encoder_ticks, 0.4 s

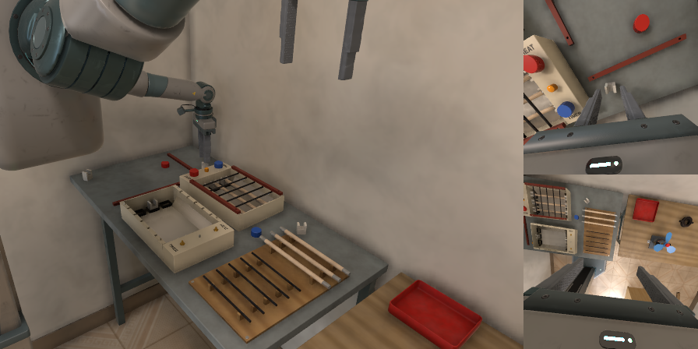R joints -23 132 41 124 128 -77 53, 434 -289 584, 0 0 -100, 0 -100 0, 128. L joints 51 35 -54 46 -120 75 -10, 699 465 53, 1 0 -100, 25 97 0, 45. Torso joints 919. Base. Camera -103 -767 725, 60 66 -45, 76 -65 5
1791,3554,2516,3462,3506,1169,2655,128,2629,2445,1434,2570,681,2903,1937,45,919,0,0,2048

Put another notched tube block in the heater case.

1791,3554,2516,3462,3506,1169,2655,128,2626,2408,1430,2483,682,2857,1897,45,919,0,0,2048
